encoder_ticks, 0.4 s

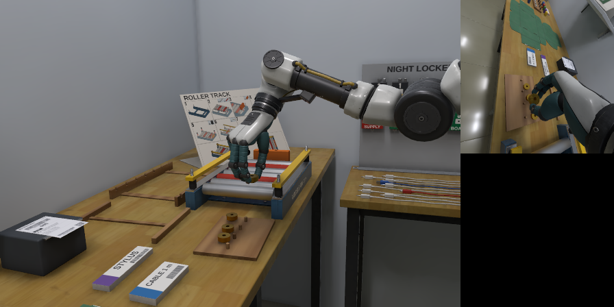R joints 42 17 69 47 -94 -60, 580 -276 137, 0 0 -100, 49 87 0, 19, tips 15 30 124, 24 65 126, 6 63 125, -10 42 56, -22 42 51. Torso joints 409. Base. Camera 310 523 380, 36 -91 -22, -93 -36 -4
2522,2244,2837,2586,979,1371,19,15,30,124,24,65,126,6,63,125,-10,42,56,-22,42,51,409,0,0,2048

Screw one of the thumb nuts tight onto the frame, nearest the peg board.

2493,2374,2828,2690,1005,1371,4,17,49,118,22,53,122,6,55,122,-11,42,56,-22,42,51,409,0,0,2048
